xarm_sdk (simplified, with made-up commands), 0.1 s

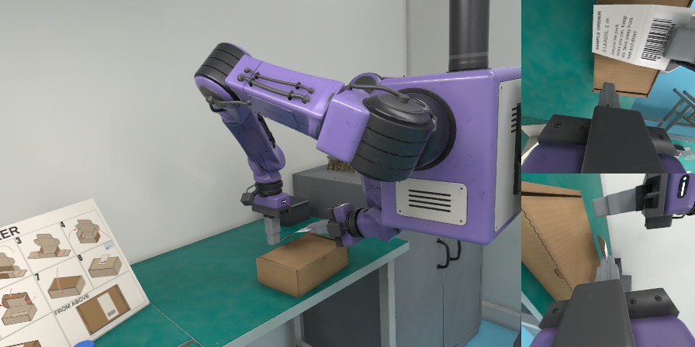R 424 -20 134, 96 0 -26, 26 0 96, 0. L 490 66 118, 0 0 -100, -100 5 0, 0. Base. Camera -206 752 504, 71 -67 -21, -70 -71 -9
right.set_servo_cartesian([424.3, -20.3, 134.0, 105.2, 0.3, 90.1])
right.set_gripper_position(2)
left.set_servo_cartesian([490.2, 65.7, 118.1, -179.9, -0.1, -92.6])
left.set_gripper_position(0)
base.move(0.0, 0.0, 0.0)

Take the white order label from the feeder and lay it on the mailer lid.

right.set_servo_cartesian([419.0, -6.2, 132.8, 105.2, 0.1, 90.4])
right.set_gripper_position(0)
left.set_servo_cartesian([490.3, 65.2, 118.1, -179.9, -0.1, -92.6])
